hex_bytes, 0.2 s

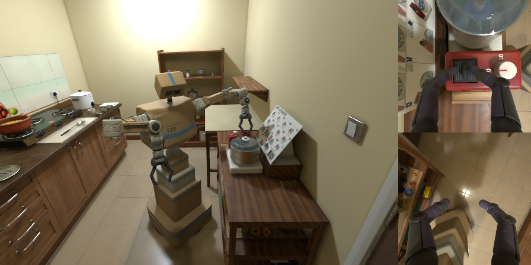R -225 679 816, 11 94 -33, -95 0 -31, 57, tips 0 -37 146, 0 37 146. L 344 629 1315, -1 88 -47, -100 0 1, 22, tips 0 20 146, 0 -19 146. Base. Camera 822, -2 43 90, 100 4 0

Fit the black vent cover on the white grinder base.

8008008008008008008B580080080080080080081E8057C4800800800CC78008277FF8007DC800800800800
